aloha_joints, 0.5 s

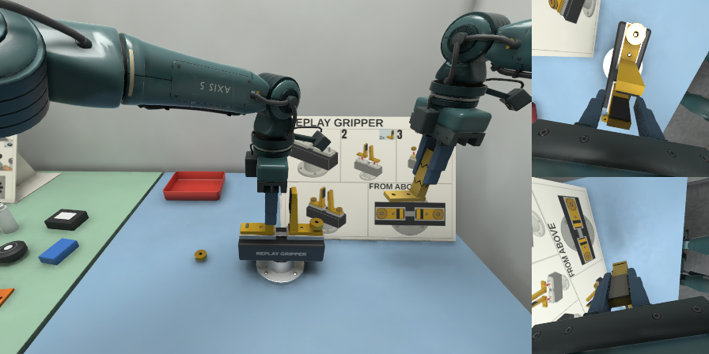R joints 127 41 -118 77 -63 94 -62, 520 -278 1006, 1 1 -100, -100 -5 -1, 23. L joints 123 0 -125 69 -46 76 142, 511 -4 931, 1 1 -100, -100 0 -1, 44. Torso joints 264. Base. Head 1 29. Camera 120 1 1218, 87 1 -49, 1 -100 0
[2.154, 0.007, -2.185, 1.206, -0.805, 1.320, 2.475, 0.40, 2.219, 0.708, -2.055, 1.342, -1.093, 1.641, -1.082, 0.21, 0.264, 0.000, 0.000, 0.000, 0.010, 0.508]

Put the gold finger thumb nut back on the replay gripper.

[2.184, 0.142, -2.186, 1.275, -0.833, 1.350, 2.356, 0.39, 2.219, 0.707, -2.055, 1.341, -1.092, 1.641, -1.082, 0.09, 0.264, 0.000, 0.000, 0.000, 0.010, 0.508]
